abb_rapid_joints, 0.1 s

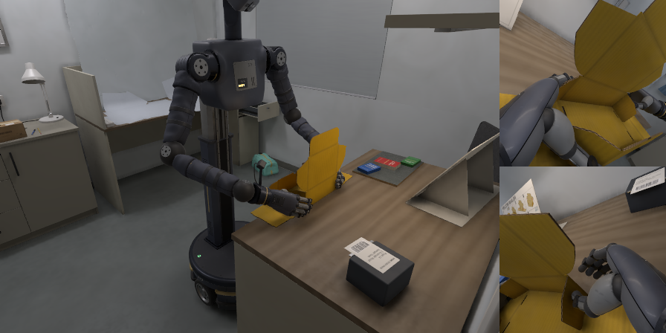R joints 10 32 -26 82 105 -33 -5, 530 -131 874, 0 91 -41, 100 0 1, 35, tips 14 28 122, 21 77 125, 4 79 125, -12 80 122, -27 82 109. L joints 2 25 -22 80 121 -41 -26, 470 86 856, -7 -97 -24, -100 8 -6, 96, tips 14 28 113, 21 -122 114, 4 -120 117, -12 -119 114, -25 -114 95. Torso joints 786. Base. Camera 1060 -905 1442, -65 63 -43, 70 71 -1
T_ROB_R: MoveAbsJ [10.1,32.2,-25.7,82.4,105.1,-33.3,-5.0], vmax, fine, tool0;
T_ROB_R: g_MoveTo 35.2;
T_ROB_R: Set_thumb [14.3,27.7,122.1];
T_ROB_R: Set_index [21.0,76.9,124.6];
T_ROB_R: Set_middle [4.0,79.1,124.8];
T_ROB_R: Set_ring [-12.4,80.3,121.7];
T_ROB_R: Set_little [-27.5,82.3,109.5];
T_ROB_L: MoveAbsJ [2.2,25.1,-22.1,79.7,120.8,-40.5,-25.6], vmax, fine, tool0;
T_ROB_L: g_MoveTo 96.0;
T_ROB_L: Set_thumb [14.3,28.4,113.3];
T_ROB_L: Set_index [21.2,-121.6,114.0];
T_ROB_L: Set_middle [4.2,-119.9,116.8];
T_ROB_L: Set_ring [-12.1,-118.7,114.3];
T_ROB_L: Set_little [-24.8,-113.7,95.2];
Set_torso [786.3];
Set_base [0.0,0.0,0.0];

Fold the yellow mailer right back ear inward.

T_ROB_R: MoveAbsJ [13.8,28.7,-29.7,80.1,101.3,-31.1,-1.7], vmax, fine, tool0;
T_ROB_R: g_MoveTo 56.3;
T_ROB_R: Set_thumb [15.3,6.7,125.1];
T_ROB_R: Set_index [21.0,79.2,124.5];
T_ROB_R: Set_middle [4.0,79.0,125.0];
T_ROB_R: Set_ring [-12.4,80.2,121.7];
T_ROB_R: Set_little [-27.4,82.2,109.5];
T_ROB_L: MoveAbsJ [3.1,23.3,-22.0,74.8,122.9,-43.7,-25.6], vmax, fine, tool0;
T_ROB_L: g_MoveTo 95.5;
T_ROB_L: Set_thumb [15.4,28.2,113.1];
T_ROB_L: Set_index [21.3,-121.3,114.2];
T_ROB_L: Set_middle [4.2,-120.1,116.8];
T_ROB_L: Set_ring [-12.5,-118.6,114.4];
T_ROB_L: Set_little [-28.0,-113.2,95.8];
Set_torso [785.2];
